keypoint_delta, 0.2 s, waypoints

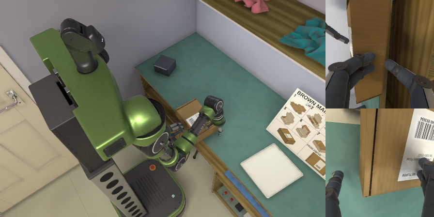R 141 1300 764, -21 94 28, -64 -35 68, 126, tips 0 -75 145, 12 75 146, -12 74 146. L -31 1330 766, 81 41 42, -37 91 -18, 16, tips 0 17 145, 12 -16 146, -12 -16 146. Base. Camera 2121, -9 82 57, 99 11 0

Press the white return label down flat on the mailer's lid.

R503481492502499498501501499t500501500i500499500m500499500 L500500500501496501498504499t500499500i500500500m500500500 B500500500
